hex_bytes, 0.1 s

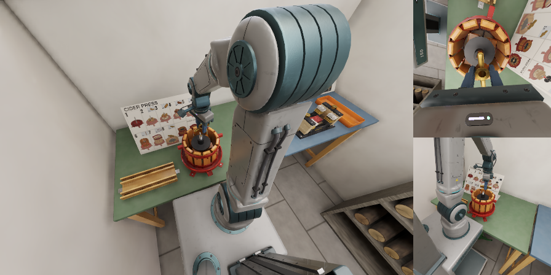R -24 500 435, 0 100 1, -66 -1 76, 32. Base. Camera 763, 0 80 60, 100 0 0

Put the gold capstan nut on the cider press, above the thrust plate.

82C7EC855800800800CDD800800800
